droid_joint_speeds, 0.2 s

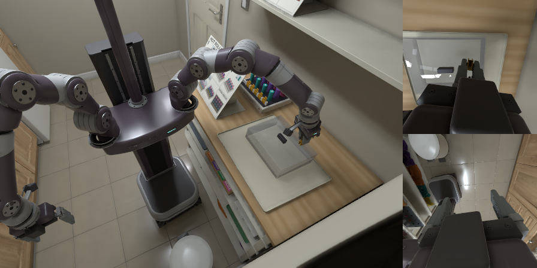R joints 43 11 27 101 0 41 -43, 322 -432 142, 0 0 -100, 0 -100 0, 94. L joints 34 36 19 65 -15 47 48, 494 526 163, 9 29 -95, 96 -29 1, 16. Torso joints 726. Base. Camera 705 -101 840, -53 31 -79, 51 86 0

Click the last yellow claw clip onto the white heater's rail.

[0.00, 0.00, 0.00, 0.00, 0.00, 0.00, 0.00, 0.00, 0.29, -0.50, 0.26, 0.52, -0.15, -0.21, 0.54, 1.00, 0.000, 0.000, 0.000, 0.00]
